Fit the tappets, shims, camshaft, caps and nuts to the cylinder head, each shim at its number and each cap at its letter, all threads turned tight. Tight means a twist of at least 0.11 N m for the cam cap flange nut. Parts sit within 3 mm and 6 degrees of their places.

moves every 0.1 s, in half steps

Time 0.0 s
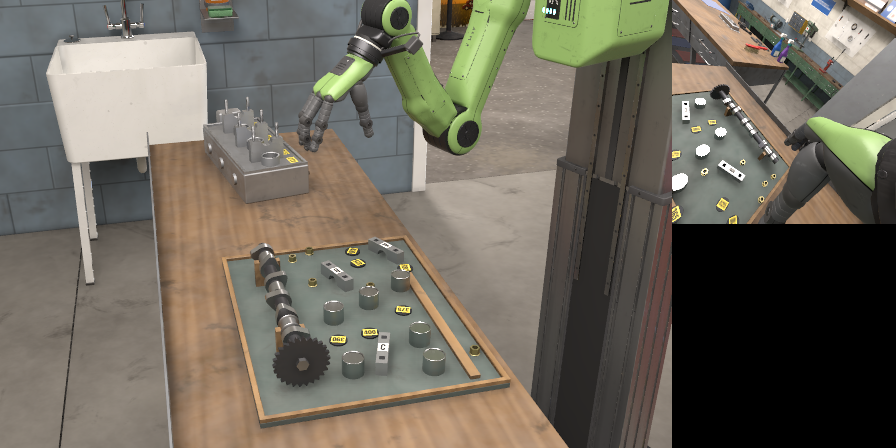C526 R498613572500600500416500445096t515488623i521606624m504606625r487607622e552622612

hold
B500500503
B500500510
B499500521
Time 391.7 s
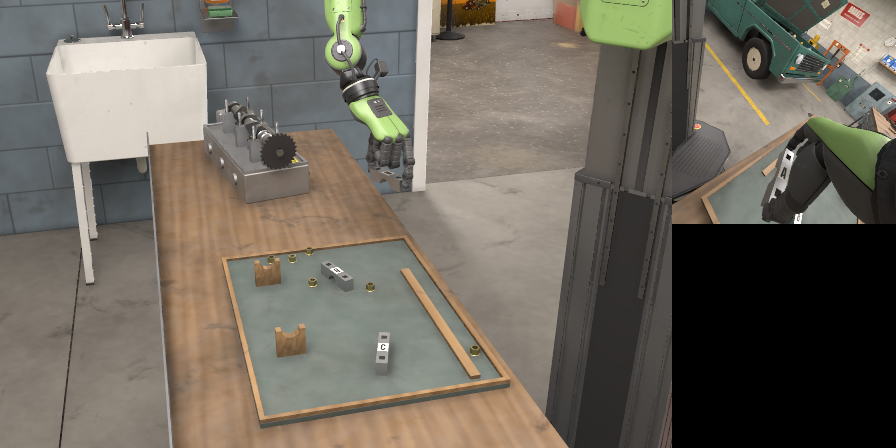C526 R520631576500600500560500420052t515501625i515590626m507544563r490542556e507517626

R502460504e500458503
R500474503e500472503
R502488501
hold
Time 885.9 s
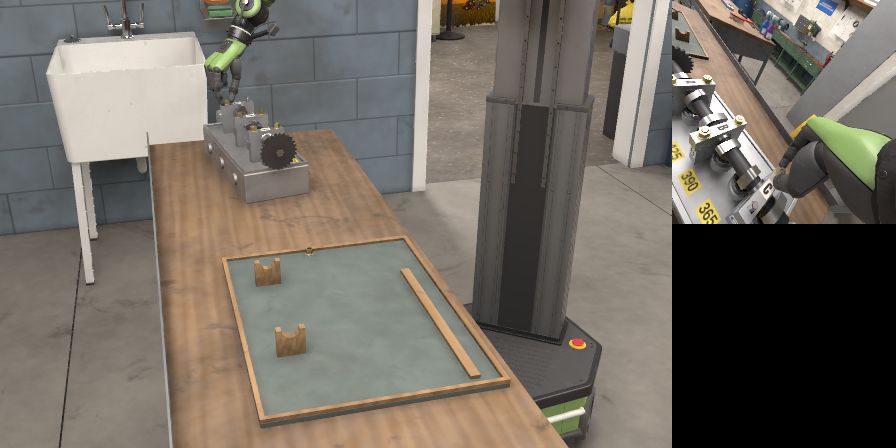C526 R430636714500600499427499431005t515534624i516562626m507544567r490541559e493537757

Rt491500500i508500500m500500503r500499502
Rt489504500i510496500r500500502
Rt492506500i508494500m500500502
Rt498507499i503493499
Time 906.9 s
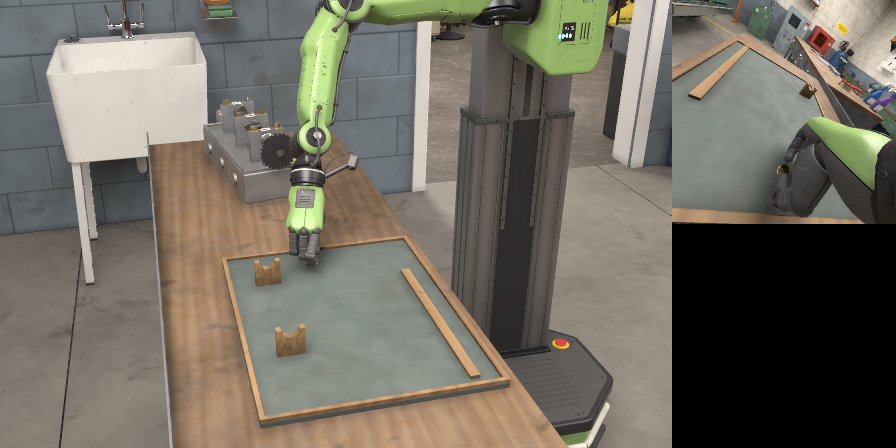C526 R485672570500600500489500401010t518530606i518565607m506544574r490540566e501570642

R502462501e500466500
R502450501e500456500
R502450501e499454502
R502458501e500456500
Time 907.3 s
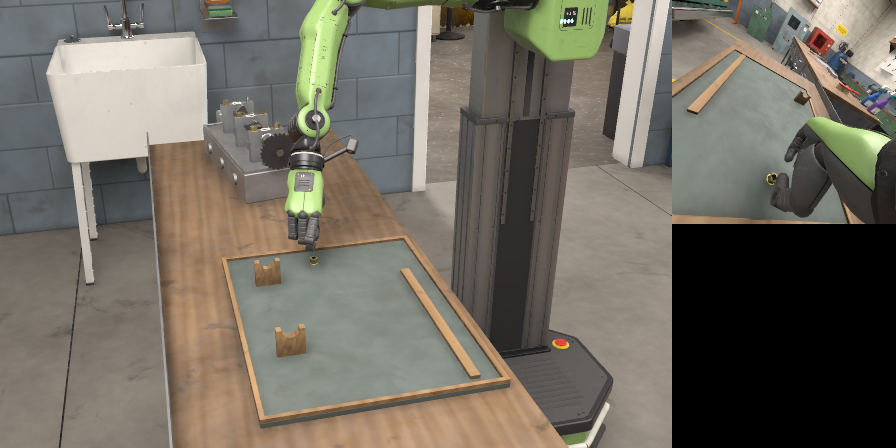C526 R485662570500600500489500401010t518530606i518565607m506544574r490540566e501561642

R502474501e500472500
hold
hold
hold
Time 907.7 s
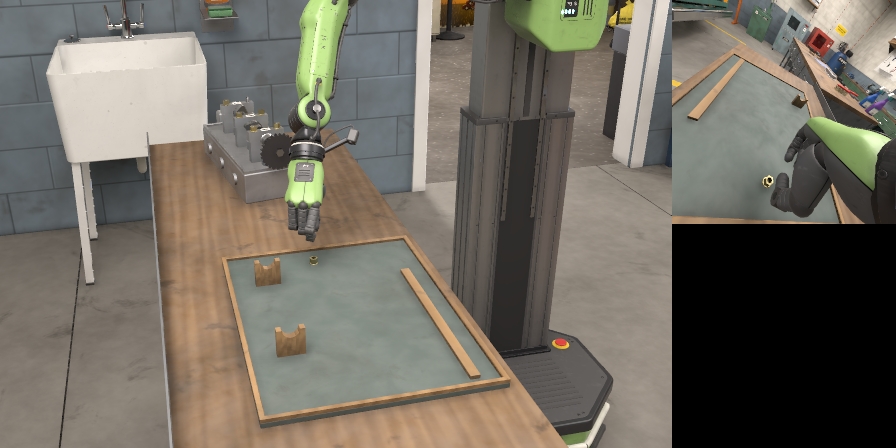C526 R485659571500600500489500401010t518530606i518565607m506544574r490540566e500558642

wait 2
Rt500499501i500501502
Rt500494508i498508510
Rt501482516i497523517
Rt501468517i498531515
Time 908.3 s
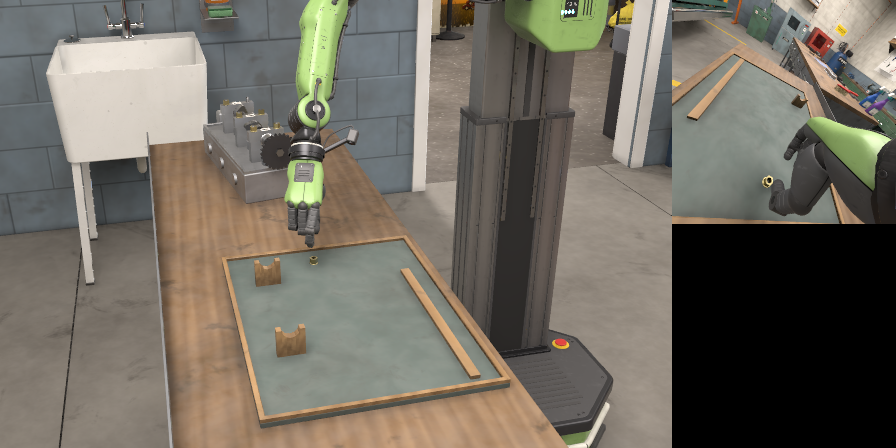C526 R485659570500600500489500401028t518519618i515580622m506544574r490540566e501558642

Rt500469510i500531506
Rt498475501
Rt497488498i501508498
Rt497494498
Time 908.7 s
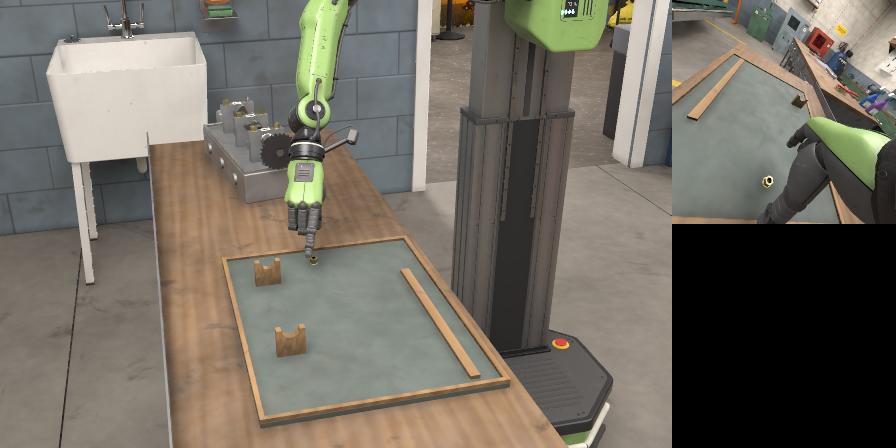C526 R485659570500600500489500401069t517490623i515604624m506544574r490540566e501558641

hold
hold
Rt500499500
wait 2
R500484497502492489500t500513502i499488502
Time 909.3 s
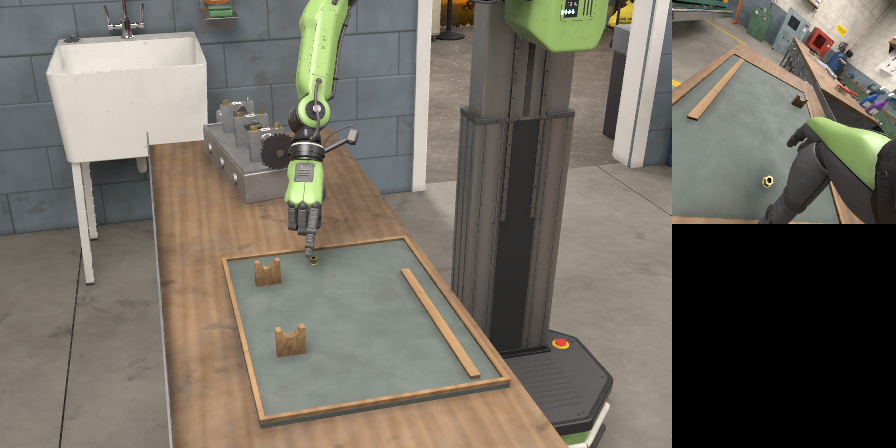C526 R485659570501600500489500401072t515488623i516605624m506544574r490540566e501558641

R500468497505486478500t500518502i499482502
R499466502505484478500t500517501
R499472504504488483500t500512500i500489500
R502484504t500512500i500490500
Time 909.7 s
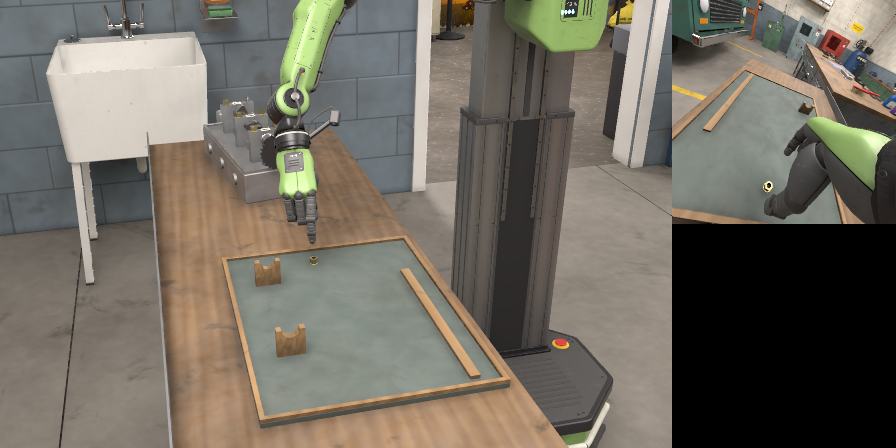C526 R485653571515599504499504400043t515507624i515586626m506544574r490540566e501557641

R502494501t500514500i500490500
Rt500513500i500489500
R500500500t500510500i500488500
Rt500508500i500489500
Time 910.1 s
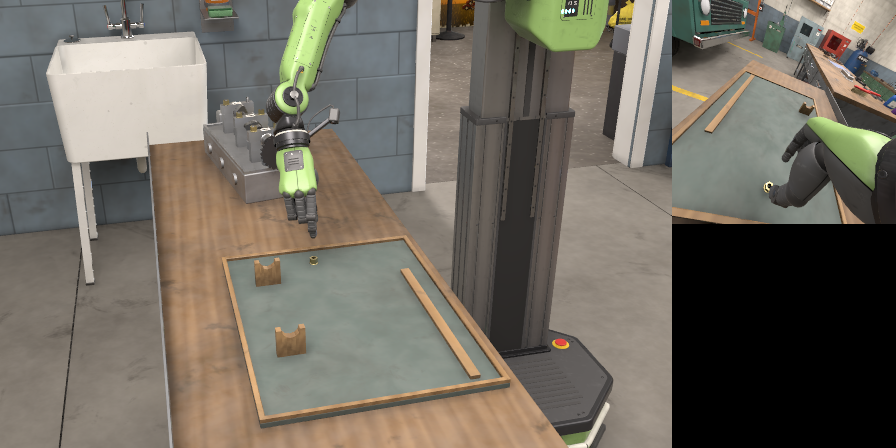C526 R485652571515599504499505400021t515522625i515572626m506544574r490540566e501557641

R500502500t500503500i500494500
R500514500t500503500i500496500e500516500
R500530500t500500499i500496499e500534500
R500542500t500505499i501492498m500500499r500500499e500544500
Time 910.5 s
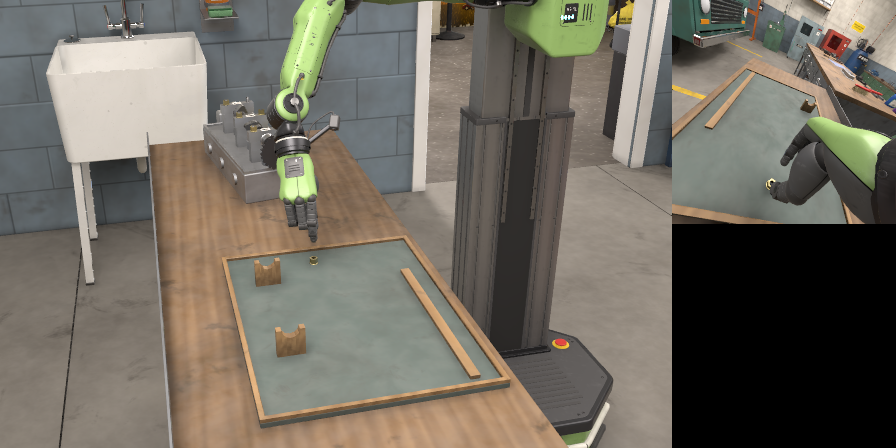C526 R485657571515599504499505400015t515525624i515566625m506544574r490540566e501560642

R500542497t500501500i500499500m500500501r500500501e500542500
R501532498t500504499i500497499m500500499r500500499e500534500
Rt501507499i501495499m500500497r500500497e500518500
R500500500t500500501i500502500m500500501r500500501
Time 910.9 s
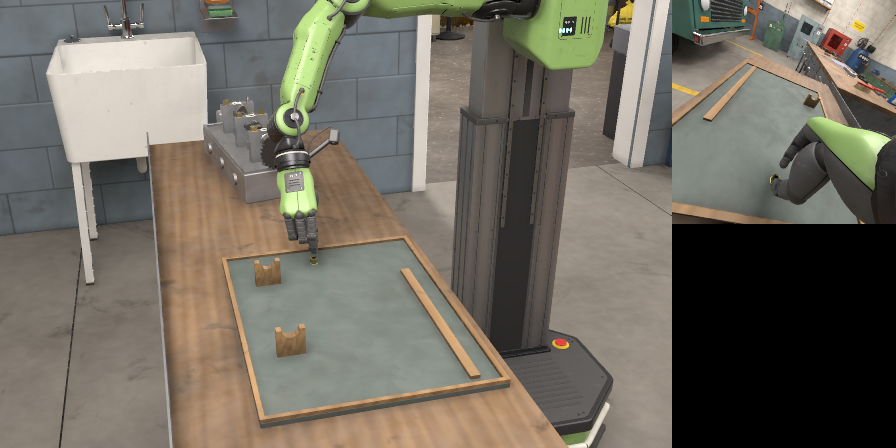C526 R485662571515599504499504400007t516531623i516561624m506544572r490540564e501567641

Rt500498501m500500502
Rm500500502r500500502
hold
R502504501
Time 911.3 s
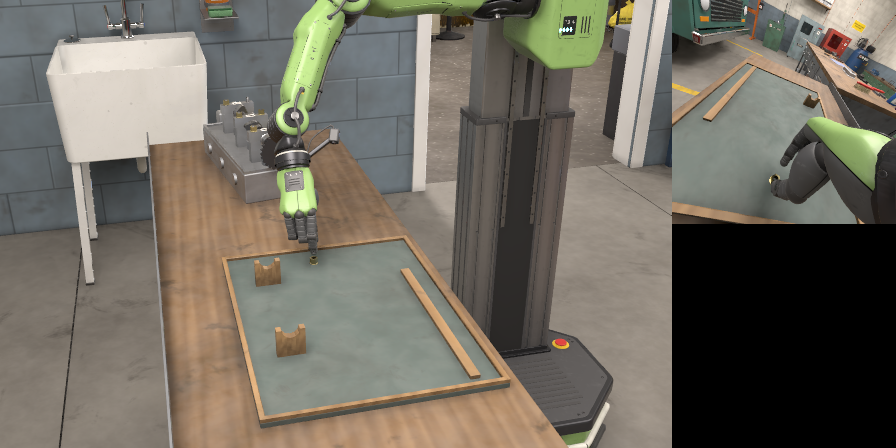C526 R485662571515599504499505400013t515527624i516566625m506544574r490540566e501566641

R503518500498504506500
R504530501494508516500
R504532501495512522500
R506526502496512520500
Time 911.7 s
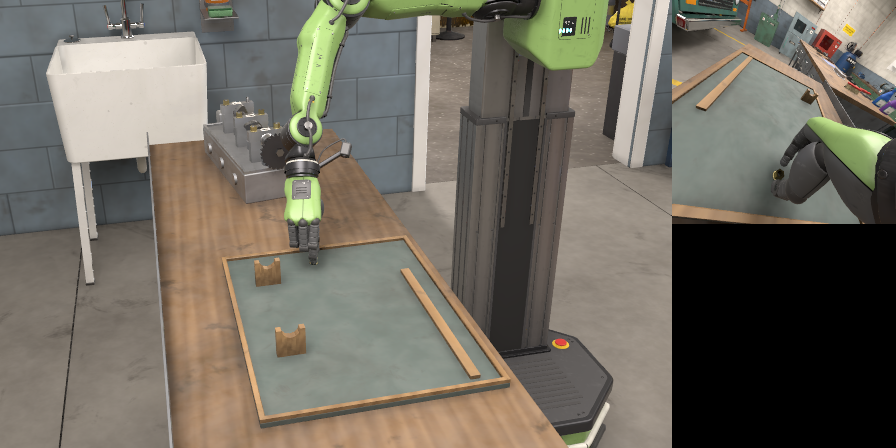C526 R485668571504600501492501400013t515527624i515566625m506544574r490540566e500567642

R504514501
R502504501499502504500
hold
R500500500t500505500i500497500
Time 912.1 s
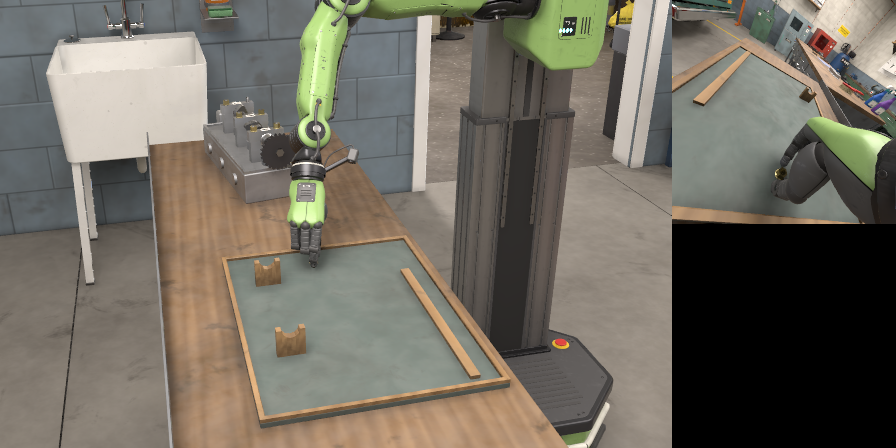C526 R486669571501600500490500400012t515527624i515566625m506544574r490540566e500568642

hold
Rt500505500i500497500
Rt500505500i500497500
Rt500505500i500497500
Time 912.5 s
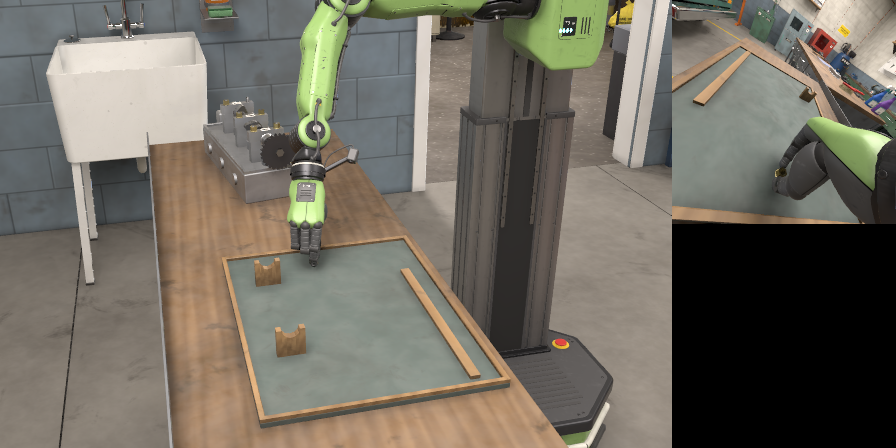C526 R486669571501600500490500400006t515532625i516562625m506544574r490540566e500567642

Ri500496501
Rt499506500i500496501
Ri500495500
Rt500504498i501496498
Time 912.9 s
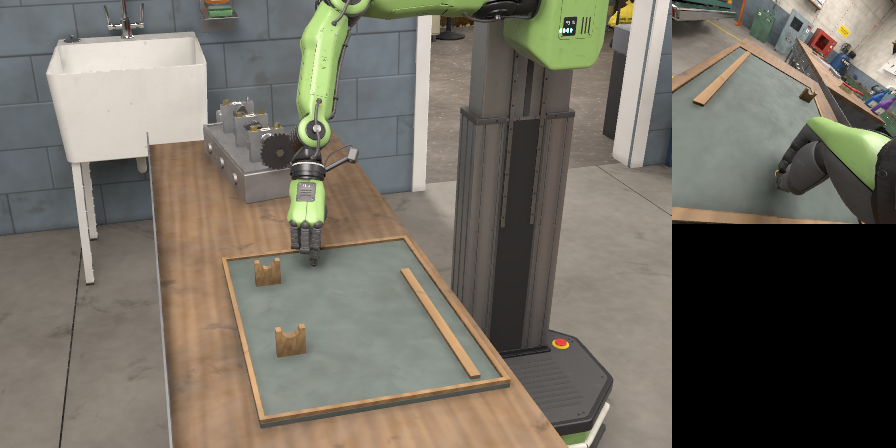C526 R486669571501600500491500400002t515535626i515559626m506544574r490540566e500567642

Rt501509497i501493497m500500498r500500498
Rt502513495i502489495m500500497r500500497
Rm500500497
Ri502489496m500500497r500500497
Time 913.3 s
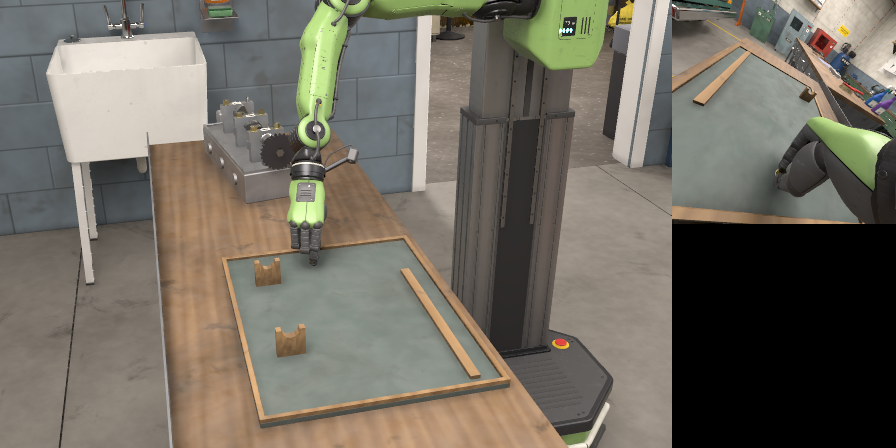C526 R486669571501600500491500400000t515536624i516559625m507544571r490540563e500568642

Rm500500497r500500497
Rm500500497
Rm500500497r500500497
hold
R500498500m500500497r500501497
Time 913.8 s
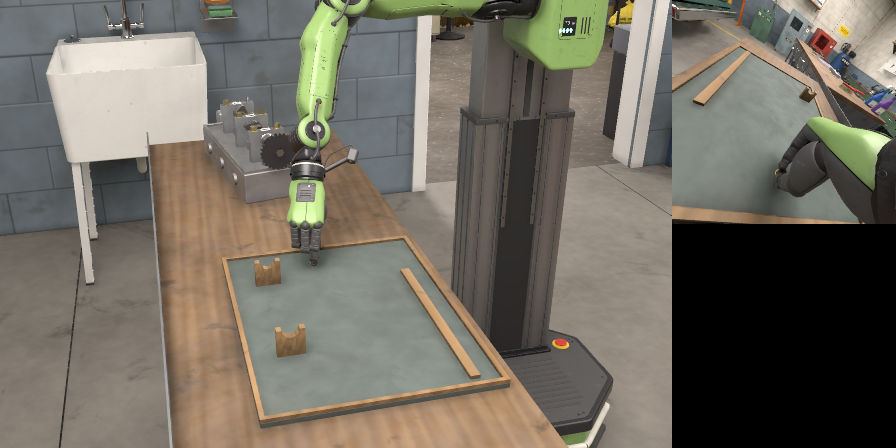C526 R485669571501600500491500400001t515536624i516559625m507544567r490541559e500568642

R500490500e501488498
R500476500e501476498
R502462501m500500497r500501498e501462498
R502452501e500456500
